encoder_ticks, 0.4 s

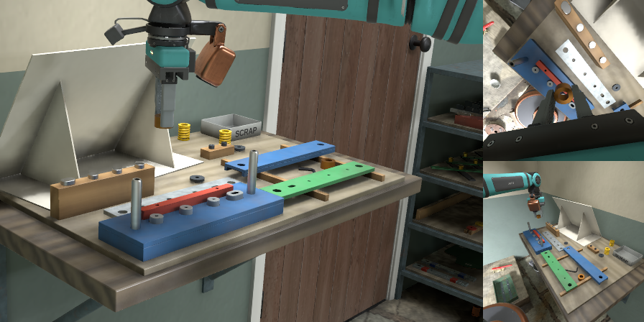R joints -56 3 87 0 89 150, 414 524 194, 1 0 -100, 100 -7 1, 31. Base. Camera -734 896 493, 87 -39 -29, -39 -92 7
1409,2086,3042,2043,3061,3759,31,0,0,2048

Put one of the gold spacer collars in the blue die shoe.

1303,2099,3039,2046,3051,3824,21,0,0,2048
